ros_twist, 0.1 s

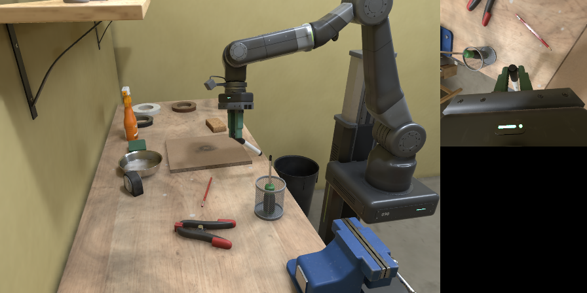R 36 -538 181, 32 -6 -95, -85 -46 -26, 19. Camera 897 -739 568, -89 16 -44, 18 98 -1

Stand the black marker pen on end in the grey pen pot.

twist: {linear: {x: 0.085, y: 0.041, z: 0.078}, angular: {x: -0.49, y: -0.30, z: 0.39}}
gripper: {position: 0.000}
